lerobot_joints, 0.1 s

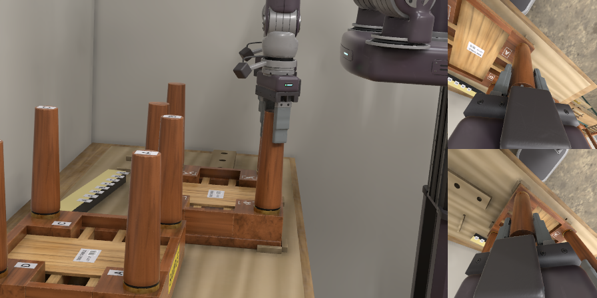R joints -35 24 38 110 0 9 167, 302 -21 1091, -1 0 -100, -74 68 0, 45. L joints 19 26 32 123 -105 0 -67, 301 272 1089, -1 -1 -100, -45 89 0, 45. Torso joints 963. Base. Camera 329 1748 1391, 5 -97 -22, -100 -6 6
{"right_j1.pos": -34.6, "right_j2.pos": 23.8, "right_j3.pos": 37.6, "right_j4.pos": 109.9, "right_j5.pos": 0.3, "right_j6.pos": 9.1, "right_j7.pos": 166.8, "right_grip.pos": 48, "left_j1.pos": 19.0, "left_j2.pos": 26.3, "left_j3.pos": 31.5, "left_j4.pos": 122.6, "left_j5.pos": -105.3, "left_j6.pos": -0.1, "left_j7.pos": -67.2, "left_grip.pos": 48, "t1.pos": 963.2, "forward.pos": 0.0, "left.pos": 0.0, "turn_left.pos": 0.0}

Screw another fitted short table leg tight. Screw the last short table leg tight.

{"right_j1.pos": -34.7, "right_j2.pos": 23.7, "right_j3.pos": 37.6, "right_j4.pos": 110.1, "right_j5.pos": -1.0, "right_j6.pos": 9.0, "right_j7.pos": 146.9, "right_grip.pos": 60, "left_j1.pos": 19.1, "left_j2.pos": 24.3, "left_j3.pos": 34.2, "left_j4.pos": 121.4, "left_j5.pos": -104.6, "left_j6.pos": 0.0, "left_j7.pos": -66.5, "left_grip.pos": 59, "t1.pos": 963.3, "forward.pos": -0.1, "left.pos": -0.1, "turn_left.pos": 0.0}
